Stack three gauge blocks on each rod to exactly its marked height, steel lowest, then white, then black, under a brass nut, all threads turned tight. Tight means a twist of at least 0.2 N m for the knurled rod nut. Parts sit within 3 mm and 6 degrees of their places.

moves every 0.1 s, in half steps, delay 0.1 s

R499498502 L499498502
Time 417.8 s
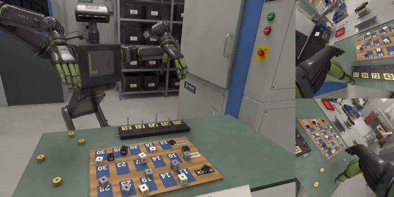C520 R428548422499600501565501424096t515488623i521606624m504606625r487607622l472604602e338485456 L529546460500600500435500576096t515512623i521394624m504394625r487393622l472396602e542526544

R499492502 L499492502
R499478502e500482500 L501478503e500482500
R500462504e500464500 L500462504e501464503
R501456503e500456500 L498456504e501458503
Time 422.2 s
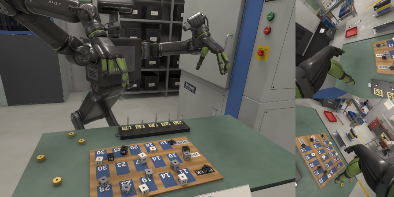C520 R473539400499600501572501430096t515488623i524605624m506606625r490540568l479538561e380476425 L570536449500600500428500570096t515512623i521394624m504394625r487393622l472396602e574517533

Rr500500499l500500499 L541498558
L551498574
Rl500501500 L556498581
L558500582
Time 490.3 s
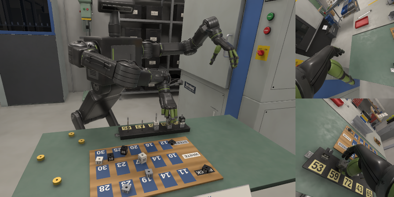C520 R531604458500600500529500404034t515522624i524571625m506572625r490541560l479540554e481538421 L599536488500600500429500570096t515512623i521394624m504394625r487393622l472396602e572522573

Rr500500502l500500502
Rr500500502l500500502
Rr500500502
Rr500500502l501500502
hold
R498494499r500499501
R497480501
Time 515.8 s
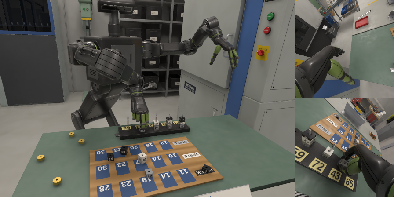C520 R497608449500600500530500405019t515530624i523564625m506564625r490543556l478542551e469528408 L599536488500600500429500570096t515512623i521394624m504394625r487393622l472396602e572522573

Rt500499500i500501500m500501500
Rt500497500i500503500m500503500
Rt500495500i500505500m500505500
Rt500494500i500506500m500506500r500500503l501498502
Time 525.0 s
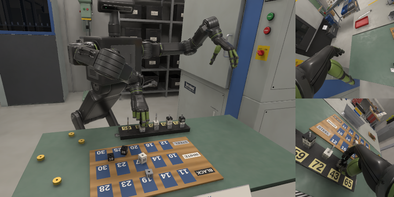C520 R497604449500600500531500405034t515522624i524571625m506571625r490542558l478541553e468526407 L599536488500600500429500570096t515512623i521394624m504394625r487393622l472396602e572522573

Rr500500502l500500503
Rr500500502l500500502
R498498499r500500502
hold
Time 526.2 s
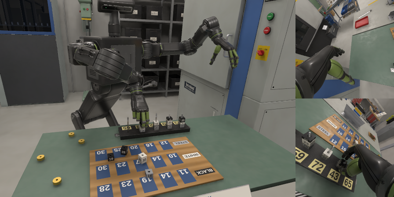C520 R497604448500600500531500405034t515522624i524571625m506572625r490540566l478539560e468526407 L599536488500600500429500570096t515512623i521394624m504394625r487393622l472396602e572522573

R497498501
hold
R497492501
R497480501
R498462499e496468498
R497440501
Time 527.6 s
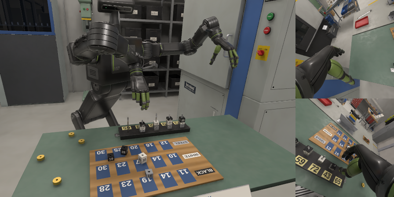C520 R496581449500600500531500405034t515522624i524571625m506572625r490540566l478539560e463506407 L599536488500600500429500570096t515512623i521394624m504394625r487393622l472396602e572522573

hold
B496502500
B486508499
B472515498
B461521498
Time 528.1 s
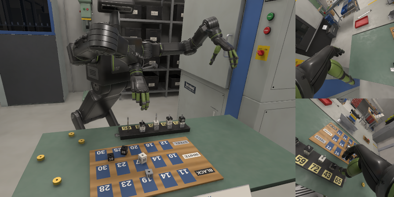C520 R496582450500600500531501405034t515522624i524571625m506572625r490540566l478539560e463506410 L598537489500600501429499570096t515512623i521394624m504394625r487393622l472396602e572522575

B455524498
B456524498
B463520499
B475513499
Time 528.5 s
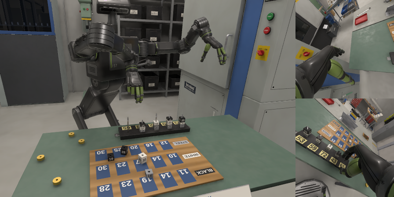C520 R488581472500600499530499405034t515522624i524571625m506572625r490540566l478539560e456506430 L591536511500600500429500570096t515512623i521394624m504394625r487393622l472396602e566522595

B490505499
hold
hold
hold
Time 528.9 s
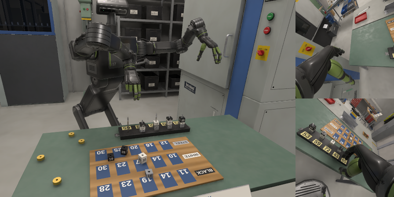C520 R486581477500600500530500405034t515522624i524571625m506572625r490540566l478539560e453506436 L589536515500600500429500571096t515512623i521394624m504394625r487393622l472396602e564522600

hold
hold
hold
hold
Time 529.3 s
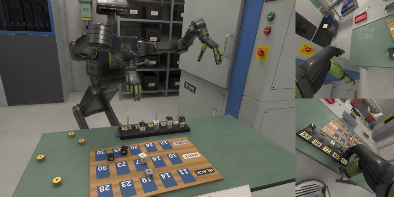C520 R487581478500600500530500405034t515522624i524571625m506572625r490540566l478539560e454506436 L589536516500600500429500571096t515512623i521394624m504394625r487393622l472396602e564522601

hold
hold
R501502485
R504508464
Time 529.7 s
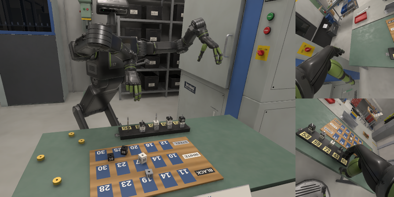C520 R487581477500600500530500405034t515522624i524571625m506572625r490540566l478539560e453506436 L589537516500600500429500571096t515512623i521394624m504394625r487393622l472396602e564522601

R508514435500502500500
R513520410
R514524398500502500500e430510466
R515524396500504500500e435508473
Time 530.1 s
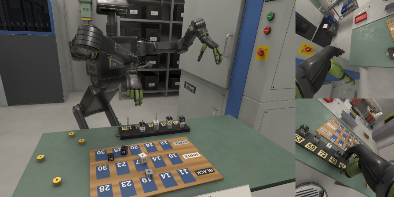C520 R489585464500600500529500404034t515522624i524571625m506572625r490540566l478539560e443508430 L589536516500600500429500571096t515512623i521394624m504394625r487393622l472396602e564522601

R517522397e443512479
R517524397499502497500e449516482
R517524397499502497500e460516487
R515524396498504499500e470516490
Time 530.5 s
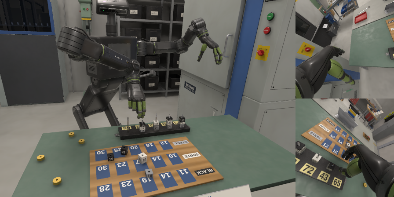C520 R493591441500600500527500404034t515522624i524571625m506572625r490540566l478539560e430510425 L589536516500600500429500571096t515512623i521394624m504394625r487393622l472396602e564522601

R517524397e479518492
R517524397500502500500e489520495
R517524397501504498500e491518496
R517524397e499520497
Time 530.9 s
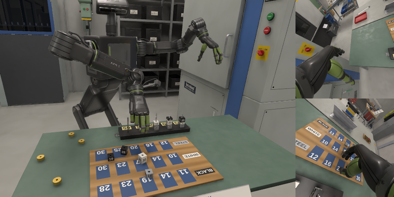C520 R497597418499600500525500403034t515522624i524571625m506572625r490540566l478539560e425514423 L589536516500600500429500571096t515512623i521394624m504394625r487393622l472396602e564522601

R516524399e512524499
R518524400498502499500e520528501
R520524401498504499500e527528504
R519522407501504498500e535530506
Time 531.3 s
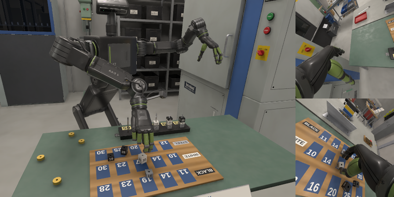C520 R501603392499600500523500403034t515522624i524571625m506572625r490540566l478539560e428521423 L589536516500600500429500571096t515512623i521394624m504394625r487393622l472396602e564522601

R514516431
R509510455
R505504480
hold
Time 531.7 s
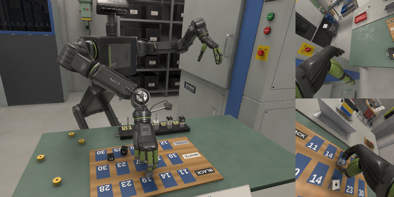C520 R504607379499600500522501402034t515522624i524571625m506572625r490540566l478539560e432524424 L589536516500600500429500571096t515512623i521394624m504394625r487393622l472396602e564522601

hold
hold
hold
hold
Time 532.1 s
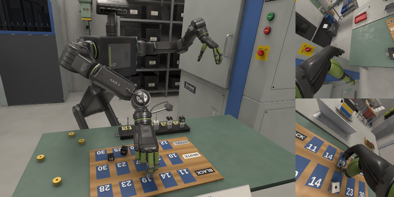C520 R504607378500600500522500402034t515522624i524571625m506572625r490540566l478539560e432525424 L589536516500600500429500571096t515512623i521394624m504394625r487393622l472396602e564522601

hold
R499498502
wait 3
R497508501
R497520501
R497526501
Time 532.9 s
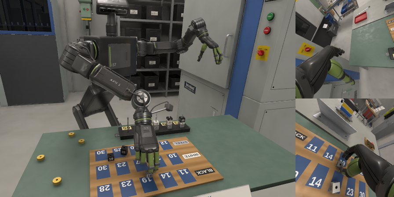C520 R504608378500600500522500402034t515522624i524571625m506572625r490540566l478539560e432525424 L589536516500600500429500571096t515512623i521394624m504394625r487393622l472396602e564522601

R497526501t500505500i500495500m500494500
R497524501t500501500i500499500m500499500
R497520501t501507499i500497500m500497499r500500499l500500499
R497510501t500503500i500496500m500495500r500501500l501500500
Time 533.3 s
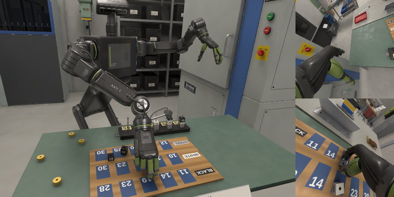C520 R504614379500600500522500402029t515525624i524569625m506568625r490540566l478539560e434529424 L589536516500600500429500571096t515512623i521394624m504394625r487393622l472396602e564522601

Ri500496500m500495500
R498498499t500501501i500496500m500496500
Rt500502501i500496500
Rt500503500i500499500
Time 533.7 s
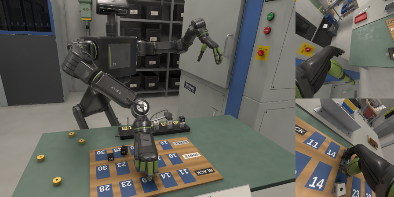C520 R504615378500600500522500402022t515527624i524565625m506565625r490541566l479539560e434530424 L589536516500600500429500571096t515512623i521394624m504394625r487393622l472396602e564522601

Rt501510497i499497499m500495498r500500497l500500498
R497496501t501516495i499494498m500492497l500500497
R496484503t501517495i499492498m500492497
R496468507t501517495i499490497m500490497r500500497l501500497
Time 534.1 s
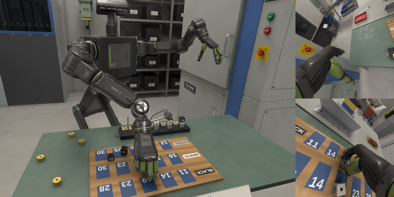C520 R504615378500600500522500402020t516529624i523564625m506564625r490541564l479539558e434530424 L589536516500600500429500571096t515512623i521394624m504394625r487393622l472396602e564522601

R490446524e480460495 Le501502498
R481434544500498500500r500500497l501501498e466446492
R474434563r500500497l500500498
R469444576
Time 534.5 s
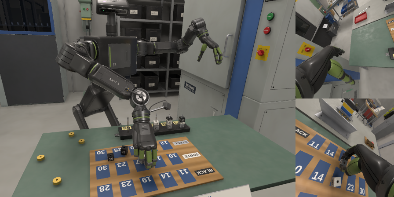C520 R503605383500600500523500403019t515529624i524563625m507563625r490540561l480539555e429522423 L589536516500600500429500571096t515512623i521394624m504394625r487393622l472396602e564522601

R468452583500498500500i499492498r500500497l500500498
R465460585e467468499
R466464588
R465468590501498503500r499501498l500501499
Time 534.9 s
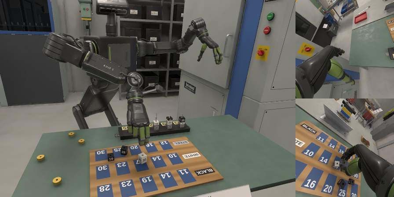C520 R496595401501600500524499403019t515529624i524563625m507563625r491540558l479539553e419514422 L589536516500600500429500571096t515512623i521394624m504394625r487393622l472396602e564522601

R464472592
R465474590e488478503
R464478592500498500500e500482504
R464482592r500502499l500501499e505488503
